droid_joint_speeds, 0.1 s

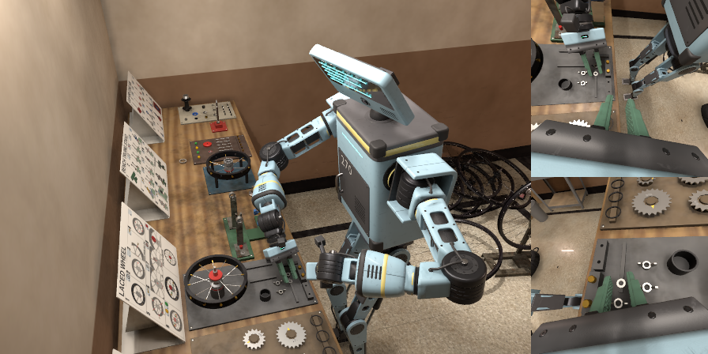R joints 73 6 -96 79 -87 42 -41, 362 167 26, -17 65 -74, 97 25 0, 26. L joints 99 83 -102 118 -57 70 -81, 307 307 177, -16 -59 -79, -96 27 -1, 23. Torso joints 516. Base. Camera 678 1125 1166, -19 -79 -58, -97 24 -1

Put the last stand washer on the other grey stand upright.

[-0.01, 0.01, -0.01, 0.00, 0.00, -0.01, -0.01, 0.77, 0.00, 0.00, 0.00, 0.00, 0.00, 0.00, 0.01, 0.79, 0.000, 0.000, 0.000, 0.00]
